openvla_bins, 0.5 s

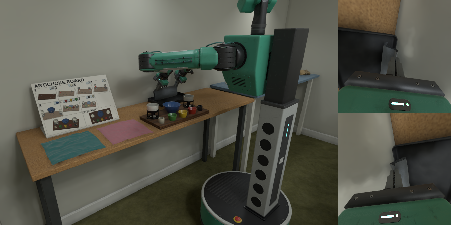R 55 -228 1801, -36 61 70, 52 76 -39, 2. L -91 -184 1685, -36 61 70, -53 -76 39, 2. Base. Camera 523, -1 -94 -35

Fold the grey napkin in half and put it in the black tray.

139 147 120 128 128 128 7 140 147 120 128 128 128 0 128 128 128
